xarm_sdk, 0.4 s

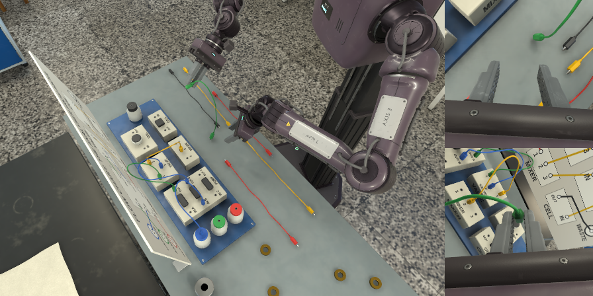R 537 -49 299, 70 49 -52, 65 -14 74, 12. L 435 54 116, 46 -28 -84, -51 -86 0, 46. Base. Camera 646 650 1046, -15 -50 -85, -96 28 1
right.set_servo_cartesian([537.3, -48.8, 299.3, 124.9, -24.9, 108.8])
right.set_gripper_position(97)
left.set_servo_cartesian([434.5, 53.6, 116.3, 179.9, -32.8, -30.7])
left.set_gripper_position(355)
base.move(0.0, 0.0, 0.0)

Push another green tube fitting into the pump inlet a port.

right.set_servo_cartesian([533.9, -41.4, 347.9, 123.7, -26.1, 109.8])
right.set_gripper_position(4)
left.set_servo_cartesian([465.3, 4.7, 103.2, 179.8, -32.7, -31.3])
base.move(0.1, -0.2, 0.0)
